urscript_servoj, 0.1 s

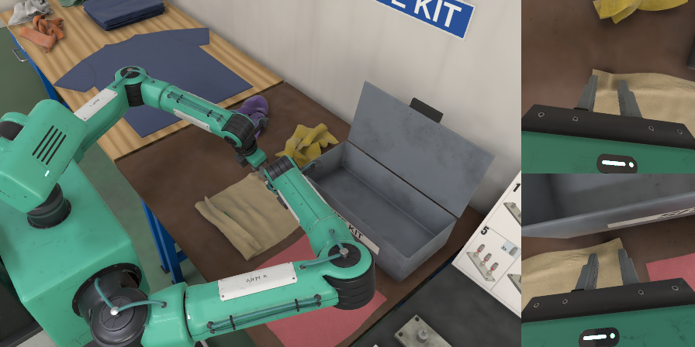R joints 99 31 -107 104 -107 71 -102, 636 -106 32, 37 -1 -93, -2 -100 0, 30. L joints 90 30 -94 101 71 -80 72, 634 92 37, 32 0 -95, -1 -100 0, 31. Torso joints 504. Base. Camera 49 -682 1012, 43 56 -71, 78 -62 -2
servoj([1.7262, 0.5375, -1.8621, 1.8085, -1.8717, 1.2414, -1.7715]) # right
rq_move(185) # right
servoj([1.5675, 0.5313, -1.6372, 1.7692, 1.2443, -1.3992, 1.2642]) # left
rq_move(184) # left
set_torso([0.504])
set_base([0.000, 0.000, 0.0000])

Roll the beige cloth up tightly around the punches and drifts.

servoj([1.7083, 0.5319, -1.8701, 1.7901, -1.9132, 1.2131, -1.7681]) # right
servoj([1.5524, 0.5229, -1.6420, 1.7443, 1.2302, -1.3846, 1.2519]) # left
set_base([0.000, 0.000, 0.0001])
